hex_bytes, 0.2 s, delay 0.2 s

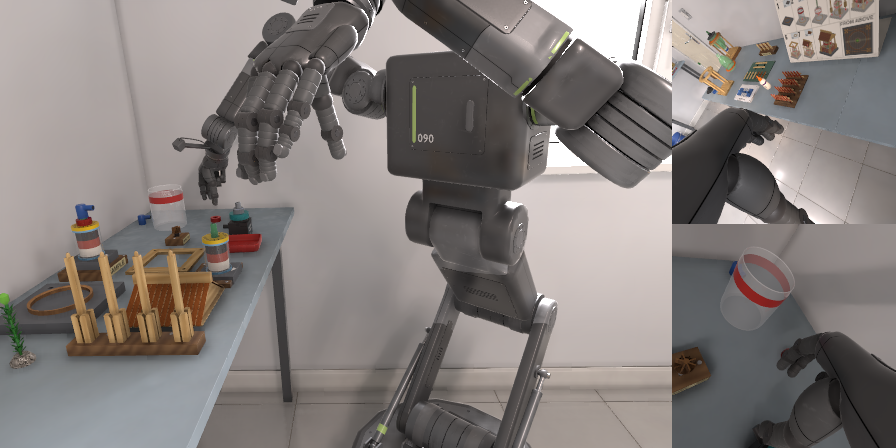R -372 305 1211, -1 100 0, -52 -1 86, 59, tips 15 10 124, 24 84 126, 6 84 126, -10 40 66, -22 39 59. L -39 67 418, 0 100 0, 66 0 75, 96, tips 15 12 123, 21 -106 124, 4 -106 125, -13 -107 122, -28 -104 102. Base. Camera 419, -1 31 95, 100 3 0

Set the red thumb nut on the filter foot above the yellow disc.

77FA5F8CE80A7F98C9628800800800800800800800800800800800800800800800800800800800800800000800800800800800800800800800800800800800800800800800800
